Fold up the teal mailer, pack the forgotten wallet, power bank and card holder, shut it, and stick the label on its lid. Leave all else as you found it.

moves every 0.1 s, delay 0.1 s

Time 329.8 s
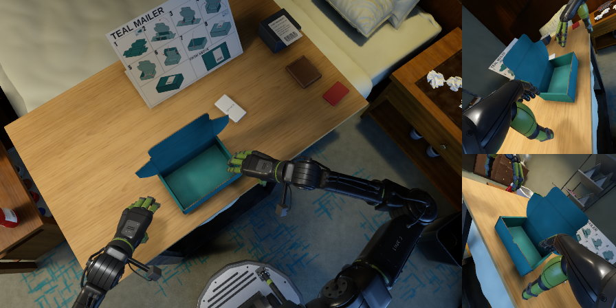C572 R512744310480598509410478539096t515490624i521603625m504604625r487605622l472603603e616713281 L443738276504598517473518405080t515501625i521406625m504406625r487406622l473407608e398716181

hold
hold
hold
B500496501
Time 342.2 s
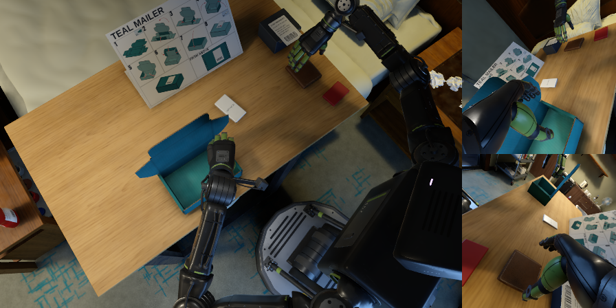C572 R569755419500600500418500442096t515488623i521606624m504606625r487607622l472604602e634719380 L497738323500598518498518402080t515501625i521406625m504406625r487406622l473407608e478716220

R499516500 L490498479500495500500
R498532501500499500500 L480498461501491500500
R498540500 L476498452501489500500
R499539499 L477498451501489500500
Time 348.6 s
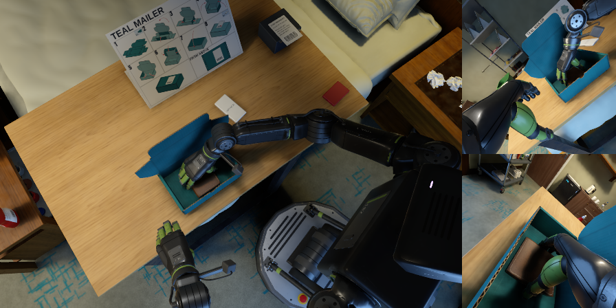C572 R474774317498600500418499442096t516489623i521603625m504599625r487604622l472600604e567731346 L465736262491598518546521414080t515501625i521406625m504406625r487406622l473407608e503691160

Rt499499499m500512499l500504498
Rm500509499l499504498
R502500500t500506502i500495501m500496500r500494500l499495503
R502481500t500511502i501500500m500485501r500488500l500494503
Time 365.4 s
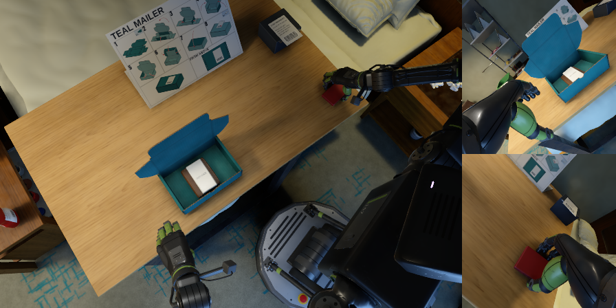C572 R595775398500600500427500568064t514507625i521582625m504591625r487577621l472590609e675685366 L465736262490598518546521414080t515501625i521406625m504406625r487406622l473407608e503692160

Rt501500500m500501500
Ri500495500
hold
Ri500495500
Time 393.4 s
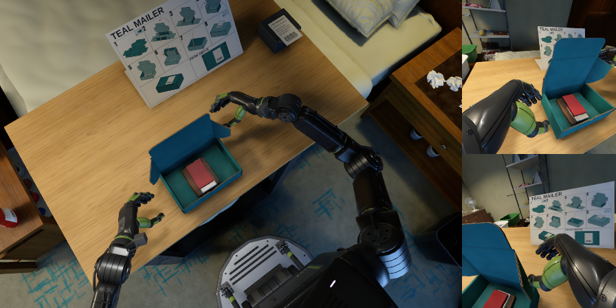C572 R491738356431564467447486584047t515516625i521577626m504577625r488578621l472581609e599741319 L442742289554574541555506417047t515484624i521422625m504422625r488422622l472420609e421709172

L472492540509498495500
L477492541506499497500
L494495543504499499500
L510499541e501507540
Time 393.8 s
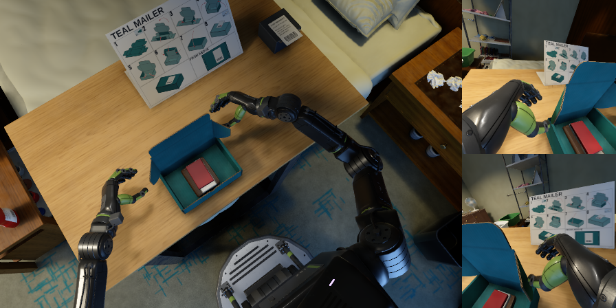C572 R490738356431564467447486584047t515516625i521577626m504577625r488578621l472581609e599741319 L430739307557565551557513419047t515484624i521422625m504422625r488422622l472420609e421714185

L512499525e501502526
L506498509e500499510
hold
hold
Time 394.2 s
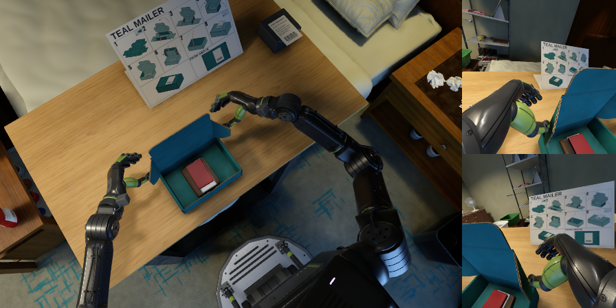C572 R491739356431564466447486584047t515516625i521577626m504577625r488578621l472581609e600741319 L433739316557564551558513419047t515484624i521422625m504422625r488422622l472420609e421716195

hold
hold
R497494492504495502500t500499500i500501500m500501500r500501500 L509494498503503503500t500501500i500499500m500499500r500499500l500499500
R494488484509490504500t500500499i500500499r499500500 L517489497507507507500i500500501m501500500l500500501
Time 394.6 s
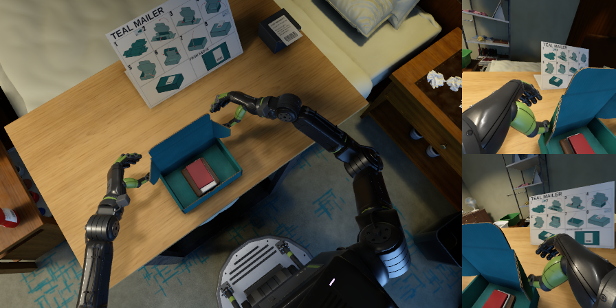C572 R490738356431564466446486583047t515516625i521578626m504577625r488578621l472581609e600741319 L434739316557564551557514419047t515484624i521422625m504422625r488422622l472420609e421716195

R492486481511489506500t500500499r500499500 L521486498509509509500t501501500l500500501
R491487482511489506500t501501500i500499500m499500500r500498500l500498500 L521487501510510508500t501499500r500502500l500503500
R490489484511489506500t502506500i500497500m500498500 L520489504510511508500t502494499i500503499m500501500
R490491486511489507500t503513499i500493499m500496499r500497500l500497500 L518491505510512509500t503487499i500505499m500503500r500504500l500503499
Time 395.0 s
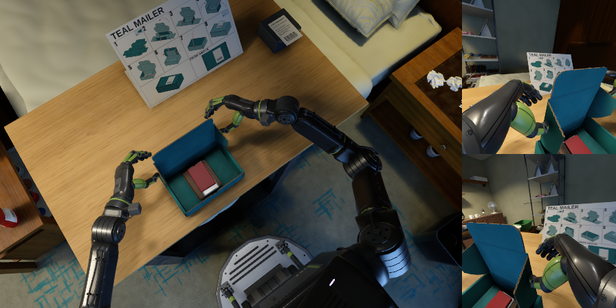C572 R487733349432565465435469569048t512515624i521577625m504578625r487578621l472580609e599741319 L442734316556565552543531415048t512485624i521422626m505422625r488422622l473421610e421717194

R489493487511489507500t505522496i500489498m500494498 L516492507510511508500t505479497i500509498m500505499
R490495487511490506500t506522495i500489498m500493498r500497500l500497500 L516495506510510507500t506480496i500509498m500505499r500504500l500504500
R498502485511494506500t504510499i500496500m500496500r500494500l500493500 L515502497510506508500t504492499i500503500m500502500
R508509482511498508500t502491503i500504502m500503502r500497500l500496500 L515509487511503508500t502507502i500497501m500498501r500503500
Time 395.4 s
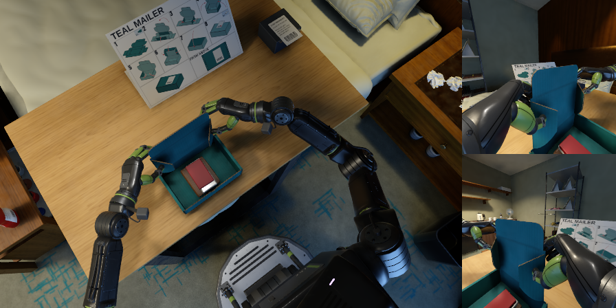C572 R483731344432565466429452552023t513532621i521568624m504571624r487574621l472576609e596742318 L447732318555564553526548416026t513469622i521430624m504427624r488426622l473425609e422721198

R513514480511500508500t502492502i500502501m500503501r500495500l500495500 L515513482511501508500t501506502i500499501m500499501r500504500l500504500
R513516481511500508500t501497501m500501500r500498500l500498500 L514516482512500507500t500501501i500501500l500503500
R512520483512500509500t500506498i500497499m500498499r500500501l500501500 L513519484513500508500t500495499m500501500
R510520486511500508500t499507498m500496499r500502500 L511519486512501508500t499494499
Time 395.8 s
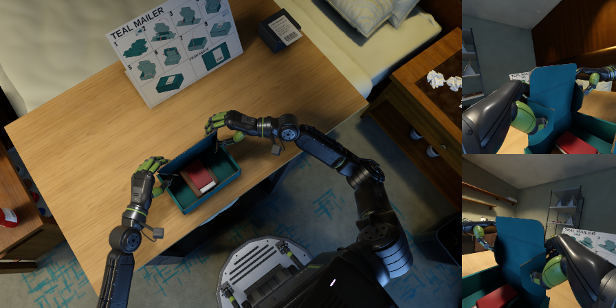C572 R488737337424561476436436542032t515526624i521572625m504573625r487569621l472571609e603749311 L453738311548560564518564425033t515475624i521426625m504426625r488430622l473429609e425729190

R506513491507500505500r500502500 L506512491507501505500t499496499i500505499m500502499r500501500l500501500
L502506497t498499500i500504500m500501500
Lt499501500
R500501500500500500500i500496499 L501501500500500500500i500503500
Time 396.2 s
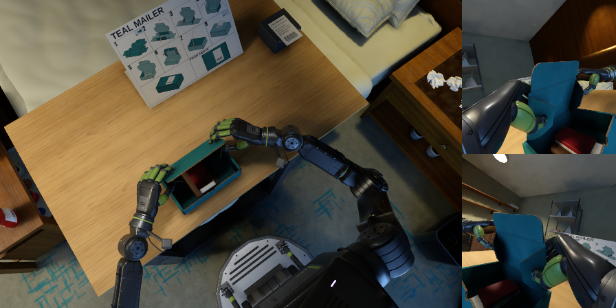C572 R490741334420557481440429536027t514530622i521573625m504570624r487572622l472573609e607754304 L455742309544558568514571431030t514472623i521427625m504427625r488431622l473429609e432739185

Rt499503500i500495499 Lt499501500i500502499
R500500499i500494499 L501500499t500501501
Rt499504500 Lm500499500
Rt499504499i500493499 Li500502500
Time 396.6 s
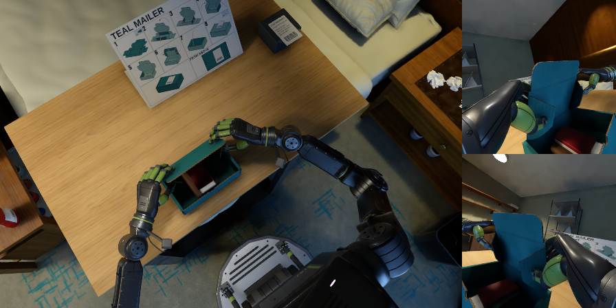C572 R489741334420557481440429536026t514530622i521572625m504569624r487572622l472573609e607754304 L455742309544558568514571431033t514475624i521426625m504427625r488432622l473429609e432739185

hold
Ri500493498 Lt501500500
R500500498t500505499i500492498 L501500499501500500500i500501500
R501505495504499503500i499491498 L504504494504498503500t500500499
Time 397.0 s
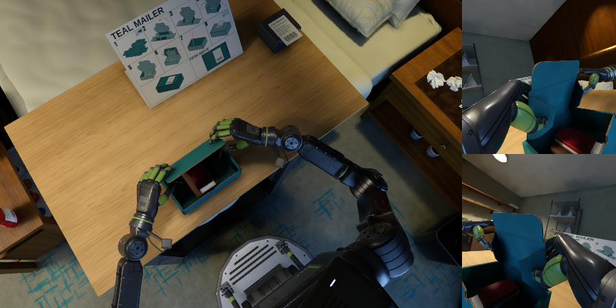C572 R489741334420557481440429536025t513531622i521571625m504569624r487572622l472573609e607754304 L454742309544558568514571431034t514476625i521426625m504426625r488432622l473429609e432739185

R502511491508497506500t502496501i499499500m500503501r500497500l500498500 L506510488508497506500t501499500r500499500l500499500
R505517489511497508500t502491502i500497500m500501501r500499500l500500501 L508515486511498508500t501501500i500504500m500503500r500497500l500497500
R506520488512499509500t502490502i500498501 L508518488513499509500t501496500i500503500m500501500r499500500l499500500
R507521489513500509500t501493502 L507520491514500509500t502491498i500506499m500502499r500501500l500501500
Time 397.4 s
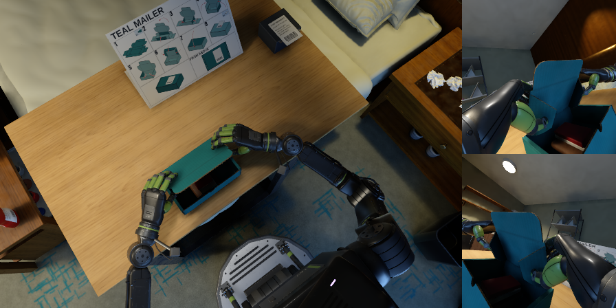C572 R491746331416552486446420526031t514526624i521571625m504571625r487570622l472573609e606759298 L457747304537553576509580440035t514476624i521426626m504428625r488430622l473428609e441749181

R506521492512500509500t501503500i500500501m500501500r500497500l500496500 L505520493513500509500t502485496i500507498m500502499
R503514495508500506500t501511498i500499499m500499500 L503512496508500506500t501490498i500506499m500501500
R500504499502500501500t501509498i500498499r500498500l500498500 L501502499502500501500t500496499i500504499m500501500r500501500l500501500
R497490503495500495500t500501500i500498500m500499500r500501500l500502500 L498490504494500496500t500503501i500501500m500499500r499500500l499500500
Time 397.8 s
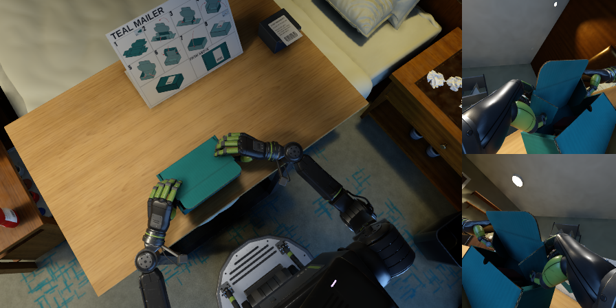C572 R492753329411545492455412514031t515526624i521573626m504571625r487568622l472570610e601768284 L458753302532545583500588453025t515468623i521428625m505429625r488431622l473429609e460764181

R494479507489500491500t500494501i500499500r500503500l500503500e516478537 L496480508488501491500t500505501i500499500r500499500l500499500
R492475510486500490500r500503500e515470547 L494476511485501489500m500501500l500499500
R492476512486500490500t500496500m500501500e510468546 L492477512485500489500i500499500m500501500l500499500e437441505
R493481512487501491500t500497500i500502500m500503500r500503500l500503500e504471537 L490482510487498490500t500502500i500498500m500499500r500498500l500498500e448441507
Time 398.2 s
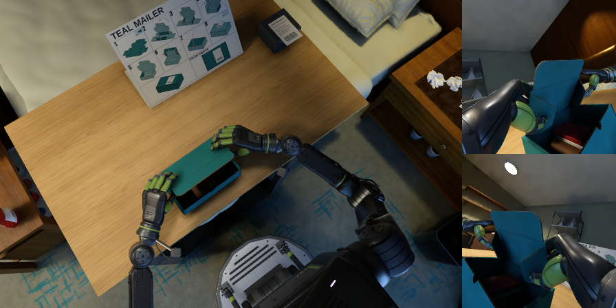C572 R490745332417554484444422527035t515521625i521572625m504570625r487570622l472572610e606760297 L456746306539554575510578438031t515473624i521426625m505429625r488431622l472429609e444753181

R495485512488502493500t500494500i500505500m500506500r500506500l500506500e501476527 L489487507488497491500t500505500i500495500m500495500r500495500l500495500
R500492509489503495500t500494500i500505500 L491493502491496492500t500506500i500495500l500495500
R504497507491505497500m500503500 L493498498494495492500
R506501506492506498500t501496500i500503500m500503500r500504500l500503500 L494501496496495492500t501508500m500497500r500494500l500494500
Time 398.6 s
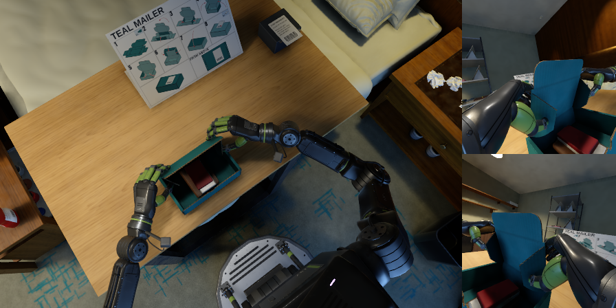C572 R489741336422559477438434542047t514515624i521577625m504576625r487576622l472578610e607749309 L452742308543559568523566429041t515479624i521421625m504425625r488426622l472424609e426729184

R506501508491507498500 L491501497495494492500t501508500i500501500m500497500
R506502511490508497500t501499500i500501500r500502500 L488503497494492491500t501513500i500497500m500493501r500491500l500492500
R507504515489509497500t501501500 L483504497493491490500t501524499i500485500m500482501r500483500l500487498
R509503518489508497500t501494500i500508500m500509501r500508500l501508499 L480504495493492491500t500526498i500483500m500482500r500482500l500487497
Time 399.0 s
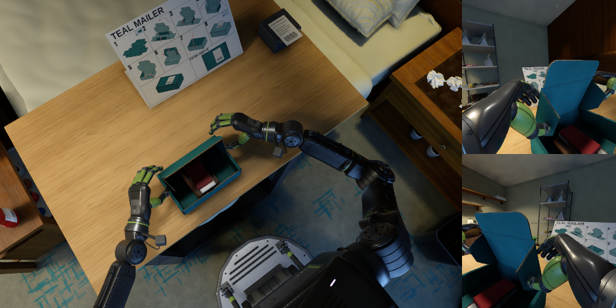C572 R491742341422559478441443557052t515512624i521579625m504578625r487579622l472580610e610747310 L447743307544558569538557427056t515490624i521419625m504420625r488418622l472416609e420713185

R517494522493506497500t501488499i500511500m500512500r500512500l501511499 L477497492495498498500t500512500
R523483524498503496500t500491500r500510500 L476492488497503504500t499499501r500495499
R518471523500503493500t500496500 L476493490497507508500
R506460519501505490500l500501500 L478496495497510511500
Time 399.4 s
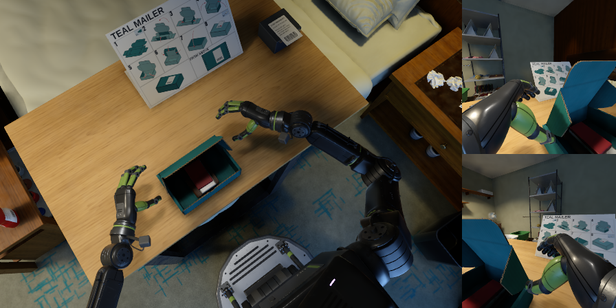C572 R498739351424561479443452566072t515502624i521589625m504589625r487590622l473591609e613744311 L437742303544562565540551424088t515506624i521403625m504404625r488403622l472405606e420710181

R493454513501506488500t500501500l500501500 L480502501497511513500t500498500
R484451508501506486500 L482504507497511513500
R475454500502506486500 L485507511497512513500
R468462491502507486500 L488509512497512513500
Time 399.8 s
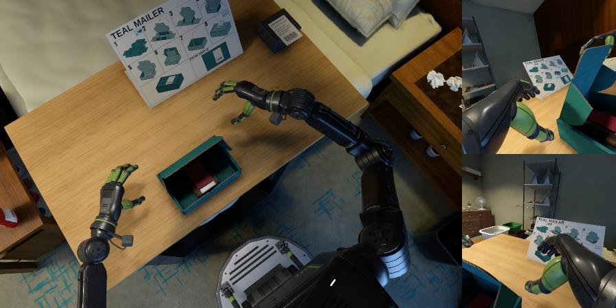C572 R495720356435575486441462571072t515503624i521590625m504590625r487590622l473592608e605733322 L428744304541573554517552417085t515503624i521403625m504403625r487402621l472405606e423721183

R463475480501507486500 L490510513496512514500
R460487472501506486500 L491510515496511514500
R458496468502506487500 L494511515496511513500
R458497467502506487500 L497512515497512513500
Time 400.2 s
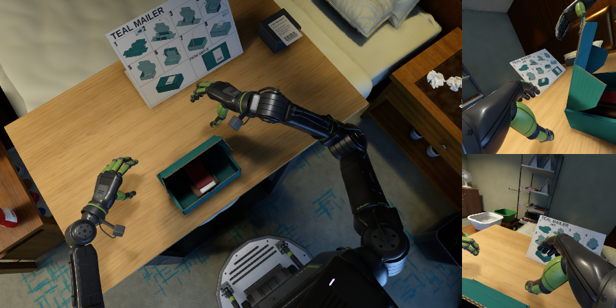C572 R479712348450587493441473576072t515503624i521590625m504590625r487590622l473592608e583723330 L423749310534583543492548413085t515503624i521403625m504403625r487402621l472405606e423723196

R458498467501506486500 L501513514497512514500
R458498467501506486500 L505514513496511514500
R471498476502505491500 L510514512496511513500e503493525
R489498489501502496500 L515513510496511513500
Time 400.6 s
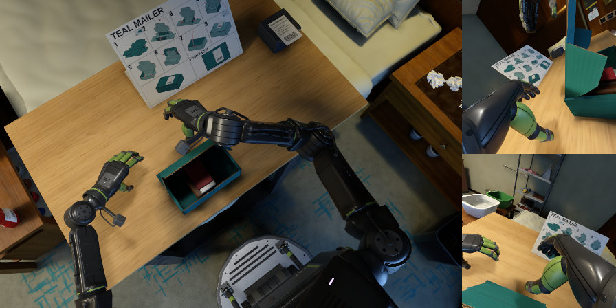C572 R461711335468595498444483581072t515503624i521590625m504590625r487590622l473592608e557713327 L423756316524591533468540414085t515503624i521403625m504403625r487402621l472405606e425722208

L518511509496511514500
L521511508497511513500
L528517507498508509500
L535523507499503504500
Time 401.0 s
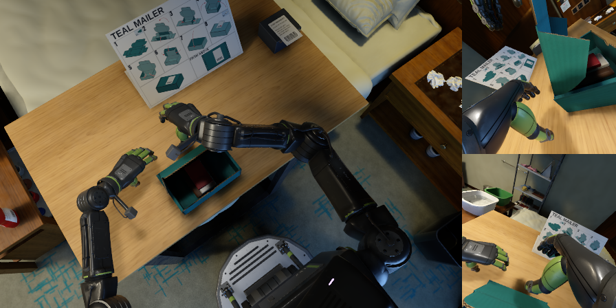C572 R460711334469595499445483582072t515503624i521590625m504590625r487590622l473592608e552711325 L431762320511596525448527419085t515503624i521403625m504403625r487402621l472405606e426720216

L529518505
L514507502
hold
hold
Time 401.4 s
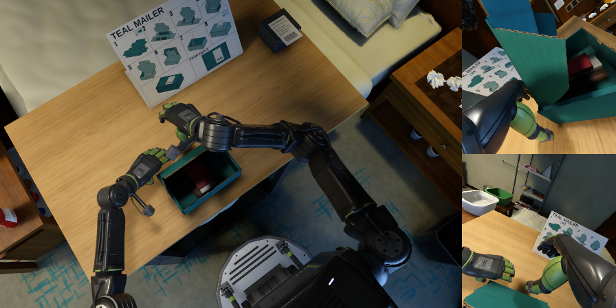C572 R460711334469595498444483582072t515503624i521590625m504590625r487590622l473592608e552711325 L440769322510597524446526420085t515503624i521403625m504403625r488402621l472405606e428723218

hold
hold
R511503488501500499500i500501500m500501500r500501500l500501500
R521507476502500497500t500499500e509505503
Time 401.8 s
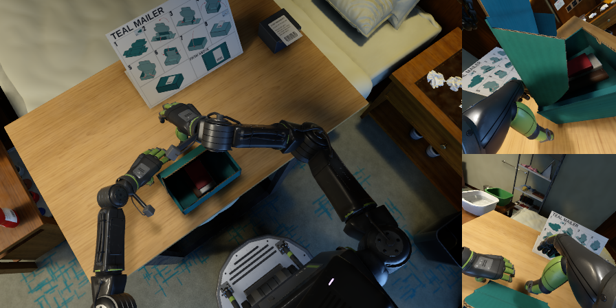C572 R460712333470595499445483582072t515503624i521590625m504590625r487590622l473592608e552711325 L440769322510596524446526420085t515503624i521403625m504403625r488402621l472405606e428723218

R524511471503500496500i500501500
R522514472502500495500i500501500m500501500r500501500l500501500
R520519472501500494500
R518522474501499493500t499497500i500501500l500502499
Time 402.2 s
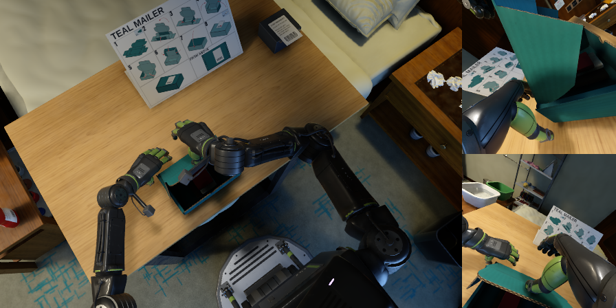C572 R470717322475597502444484581072t516504625i521591625m504591625r487592622l473592608e556714326 L440768322510596524446526420085t515503624i521403625m504403625r488402621l472405606e428723218

R517525476501499493500
R515527478500499494500t499496500i500501500m500501501r500501500
R514530479500499494500t499495500
R513533481500500493500i500501500m500501500 L502499499
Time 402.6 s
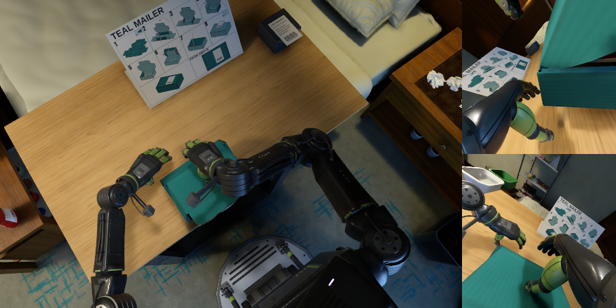C572 R476728312484599503442489580075t515502625i521592626m504592625r487592622l473594607e556720325 L440768322510596524446526420085t515503624i521403625m504403625r488402621l472405606e428723218

R511536484501500493500e504514496 L504499496
R509543488501500494500t500506501r500501500l500501500 L506500492
R506550493502500495500t501521504i500497500m500499500 L506501492
R504554498503500496500t501535507i500493501m500497500 L505502494
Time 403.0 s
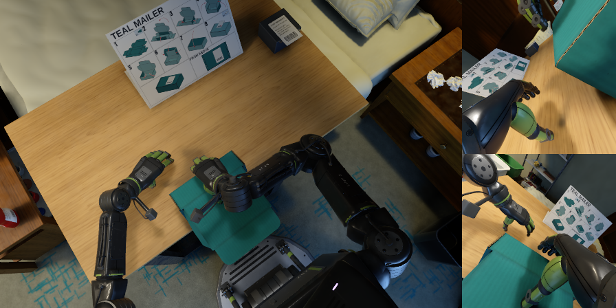C572 R482738303495600499440498580096t514475618i521592626m504593625r487593622l473595607e556724323 L442768318510596525446526420085t515503624i521403625m504403625r487402621l472405606e427723216

R500553505503501497500t501550509i500488501m500494500 L503502498
R499537504500500498500t501541502i500481501m500492500r500494500l500494502
R503532501503500500500t501537503i500485501m500492500
R500500501500500500500t501530504i500488501m500494501r500498500
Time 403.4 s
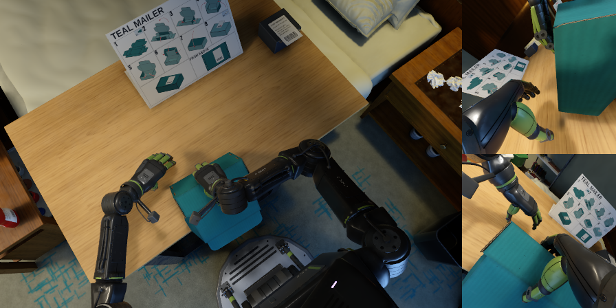C572 R482749303500600498440502580094t515486622i521595625m504594624r487592622l473592608e557729321 L444768317510596525446526420085t515503624i521403625m504403625r488402621l472405606e427724214

R498500503t500524504i500491501m500495501
Rt500517503i500492501m500495501r501499500
hold
hold
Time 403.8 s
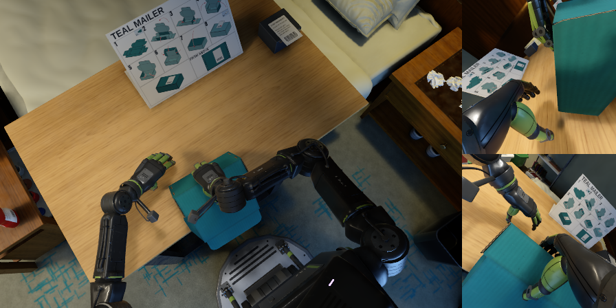C572 R481748303500600497440503580091t515489623i521595625m503594625r488592622l473589609e557729321 L443769318510596524446526420085t515503624i521403625m504403625r488402621l472405606e427724214

hold
R501504501
R501503501
R501502500
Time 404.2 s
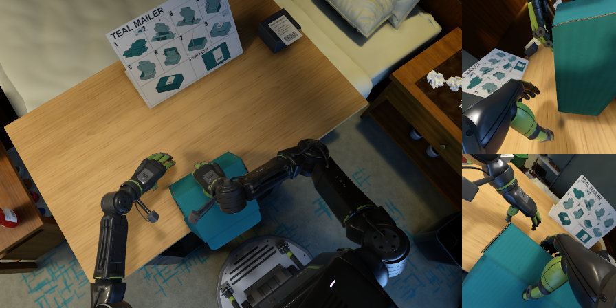C572 R481748303500600497440502580091t515489623i521595625m503594625r488592622l472589609e557729321 L443769317510596525446526420085t515503624i521403625m504403625r488402621l472405606e427724214

R502501500
hold
R501500501
R501499501
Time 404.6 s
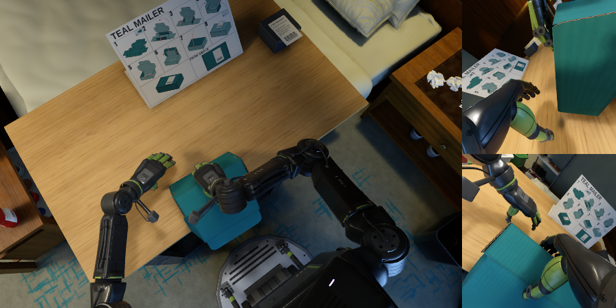C572 R481747303500600497440502580091t515490623i521595625m504595626r488592622l473589609e557729321 L443769317510596524446526420085t515503624i521403625m504403625r487402621l472405606e427724214

hold
R501499500 L493497494
L479494485
L472493479502502498500
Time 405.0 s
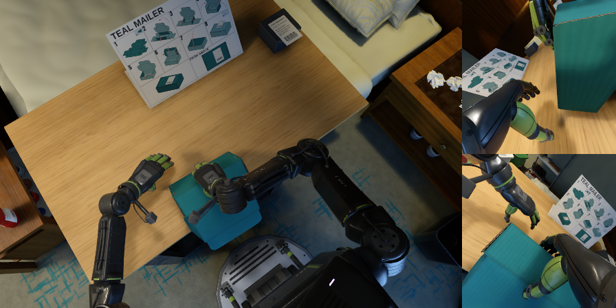C572 R482747303500600497440502580090t515490623i521596625m504595626r488592622l472589609e557729321 L440768316510596525446526420085t515503624i521403625m504403625r488402621l472405606e426723213

L471494478504505495500
Ri500492501m500495500 L476495478506507493500
L480495479507509491500
R501499501 L484496477508510490500
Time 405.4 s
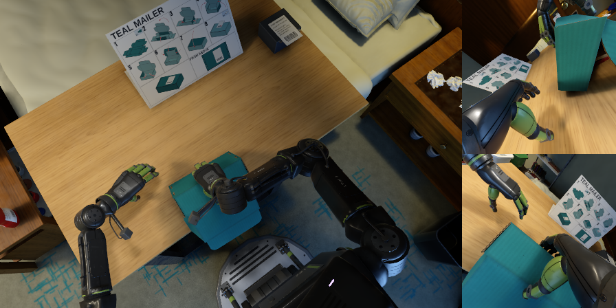C572 R482747303500600497440502580090t515491623i521595625m503595626r488592622l472589609e557729321 L429766306519593530443535426085t515503624i521403625m504403625r488402621l472405606e425725206

L488496475509511489500
L492497473509511489500
L497497472509510490500
L501498472508510490500e501504496
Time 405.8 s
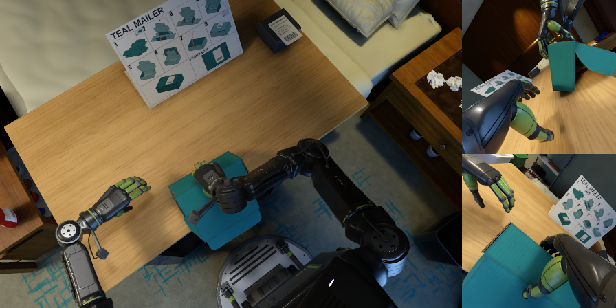C572 R481747303500600497440502580090t515491623i521595625m504595626r488592622l472589609e557729321 L424764296539584538439554442085t515503624i521403625m504403625r488402621l472405606e426729204

L503498472508511490500
R501500500t499514502 L503498480507508492500
L503499491
hold
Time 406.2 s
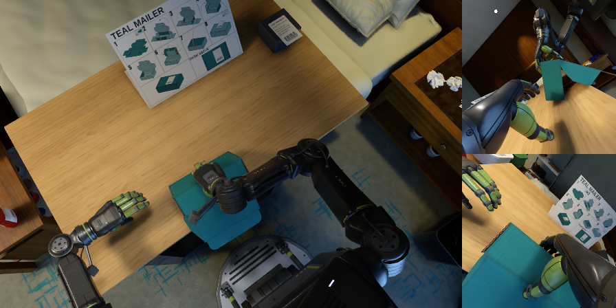C572 R481747303500600497440502580089t515491623i521595625m503595626r488592622l472589609e557729321 L425763286553574541441567456085t515503624i521403625m504403625r488402621l472405606e427731201

hold
hold
hold
hold
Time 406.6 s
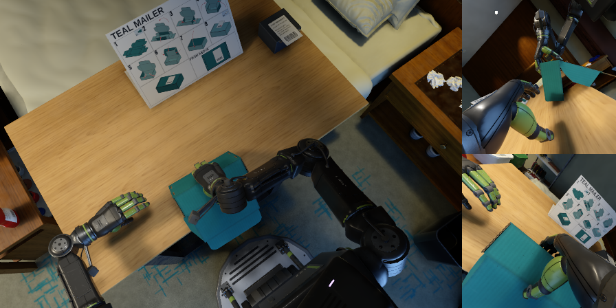C572 R481747303500600497440502580089t515491623i521595625m503595626r488592622l472589609e557729321 L425763286554574541441567456085t515503624i521403625m504403625r488402621l472405606e427731201

L502499501
hold
hold
L504499497t500498500i500502500m500502500r500502500l500500501
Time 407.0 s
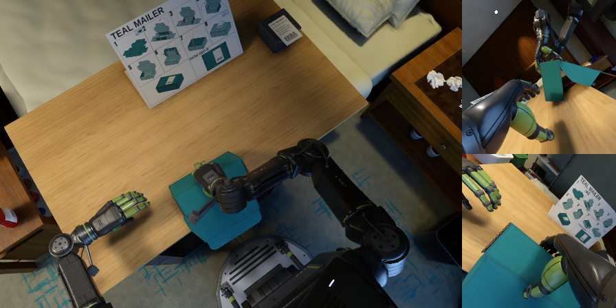C572 R481747303500600497440502580089t515491623i521595625m503595626r488592622l472589609e557729321 L426763286554574541441567455085t515503624i521403625m504403625r488402621l472405606e427731202

L514498484502500500500t500488500i500512500m500513500r500513500l500520503
L525498469505500501500t500488500i500512500
L529498463510500501500t500488500i500512500m500512500r500513500l500515501
Rt500514502 L528498464515500501500t500489500i500512500m500512500r500512500e512510449
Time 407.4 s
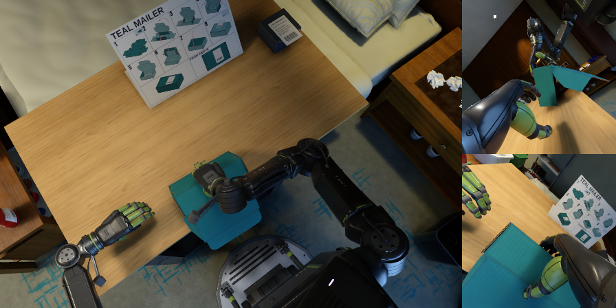C572 R481747303500600497440502580089t515491623i521595625m503595626r488592622l472589609e557729321 L432763278553573544440569459063t515492624i521414625m504415625r488414621l472423609e428733191

L527498466518500501500t500489500i500512500m500512500r500512500l500502500e518514454
L526498467519499501500t500490500i500505500m500505500r500505500e523517458
L526499467518499501500t500497500i500505500m500504500r500504500e527518461
L526500467518500501500t500497500e530519466
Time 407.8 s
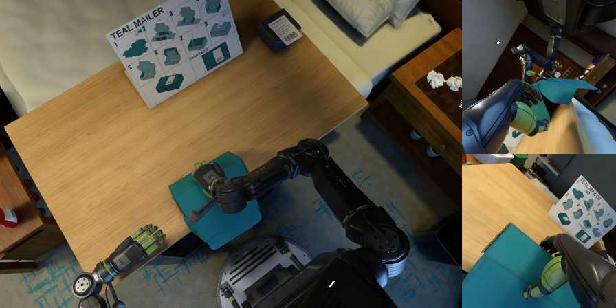C572 R481747303500600497440502580089t515491623i521595625m503595626r488592622l472589609e557729321 L443762264550560563439575477040t515480624i521425625m504426625r488425621l472425609e435738169

L527502467518500502500t500496499i500504499e535522470
L527505468518500502500t500498500i500501500e537520473
L527512472518500501500t501494499i500503500m500501500
L527519477518500501500t500501500i500499500m499500500e537522489
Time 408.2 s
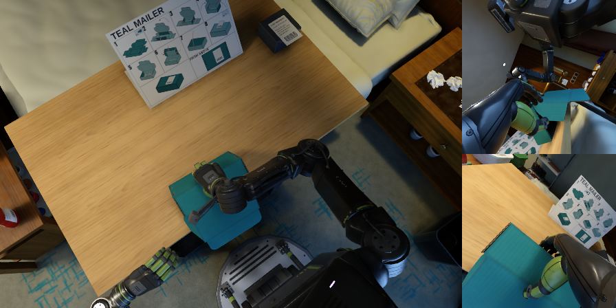C572 R481747303500600497440502580089t515491623i521595625m503595626r488592622l473589609e557729321 L454763250548543577436577497034t515477624i521429625m505428625r488427621l473426609e449746155

L525528486518500501500i500499500e538529502
L521534495517500501500e532529514
L521535505518500501500e525526522
L523531512517500502500
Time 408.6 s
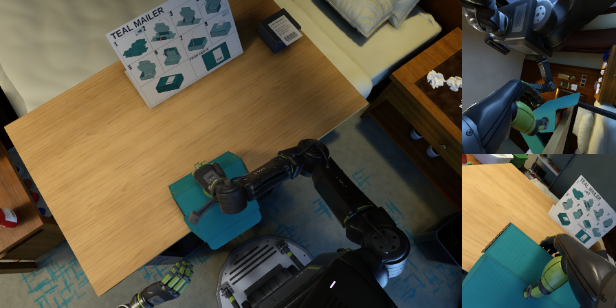C572 R482747303500600498440502580089t515491623i521595625m503595626r488592622l473589609e557729321 L464775245546522586434574517035t515478624i521428625m504428625r488427621l473426609e464757154

Rm501495499 L529523521513500502500
Rt501513502 L531514527509500501500
L520506519505500501500
Rm500496500
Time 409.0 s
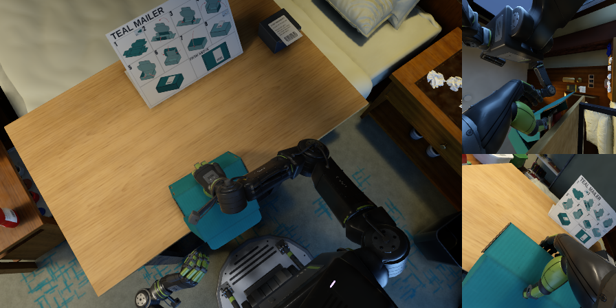C572 R482747303500600497440502580089t515491623i521595625m504594625r488592622l473589609e557729321 L476783254546506589433568530035t515478624i521428625m504428625r488427621l473426609e473766165

hold
hold
hold
Rt500513502
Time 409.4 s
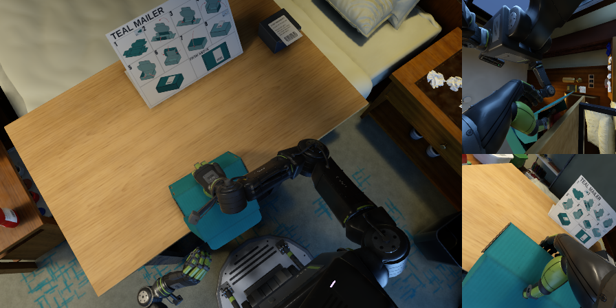C572 R482747303500600498440502580089t515491623i521595625m504594625r488592622l472589609e557729321 L476783255546506589433568530035t515478624i521428625m504428625r488427621l473426609e474766167

hold
L500500500
hold
L500499501
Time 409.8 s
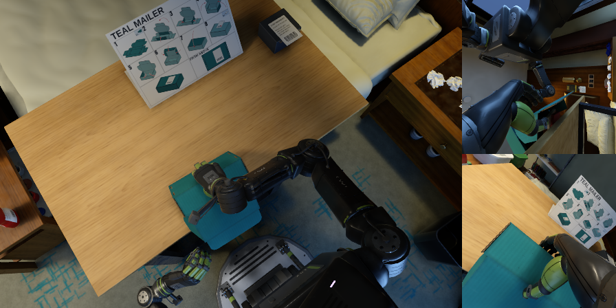C572 R482747303500600498440502580089t515491623i521595625m504594625r488592622l473589609e557729321 L476783255546506589433568530035t515478624i521428625m504428625r488427621l473426609e474766167

hold
hold
L508499505t500496500i500504500m500504500r500505500l500505500
L515499510
